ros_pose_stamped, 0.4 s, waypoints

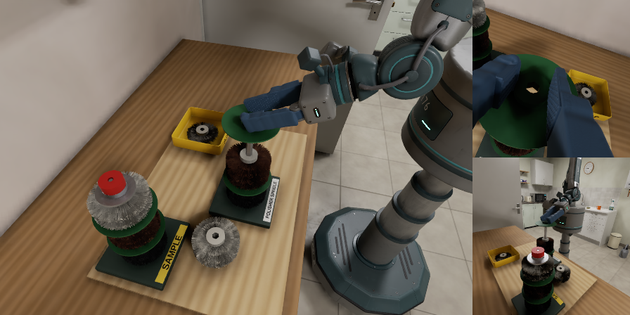R 617 211 1129, 87 -13 -47, -14 -99 2, 33. Camera 604 626 1443, 7 -67 -74, -99 -11 1
pose: {position: {x: 0.6172, y: 0.2110, z: 1.1294}, orientation: {x: 0.857, y: -0.055, z: 0.511, w: 0.045}}
gripper: {position: 0.0332}

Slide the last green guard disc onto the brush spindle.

pose: {position: {x: 0.6179, y: 0.2103, z: 1.1019}, orientation: {x: 0.857, y: -0.059, z: 0.510, w: 0.048}}
gripper: {position: 0.0274}
